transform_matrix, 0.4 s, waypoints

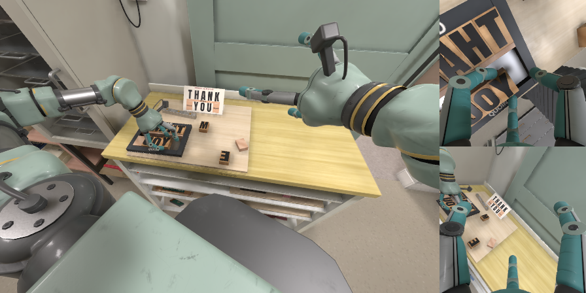R 413 81 379, 60 74 -29, 78 -63 0, 142, tips 0 -82 147, 71 41 147, -71 41 147. L 365 444 53, 15 -36 -92, 35 -85 39, 62, tips 0 41 147, 33 -19 146, -33 -19 146. Base. Camera 91 40 546, 55 32 -77, 50 -87 0
right matrix: 0.186 0.776 0.603 0.413 0.227 -0.631 0.742 0.081 0.956 -0.001 -0.293 0.379; gripper: 0.142; thumb: 0.000 -0.082 0.147; index: 0.071 0.041 0.147; middle: -0.071 0.041 0.147
left matrix: 0.926 0.347 0.145 0.365 0.376 -0.853 -0.362 0.444 -0.002 0.390 -0.921 0.053; gripper: 0.062; thumb: 0.000 0.041 0.147; index: 0.033 -0.019 0.146; middle: -0.033 -0.019 0.146
base: 0.000 0.000 0.000

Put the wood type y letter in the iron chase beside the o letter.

right matrix: 0.185 0.776 0.603 0.413 0.228 -0.631 0.742 0.081 0.956 0.000 -0.294 0.379
left matrix: 0.926 0.348 0.146 0.363 0.377 -0.853 -0.361 0.444 -0.002 0.389 -0.921 0.056; gripper: 0.076; thumb: 0.000 0.047 0.147; index: 0.038 -0.025 0.146; middle: -0.039 -0.025 0.146
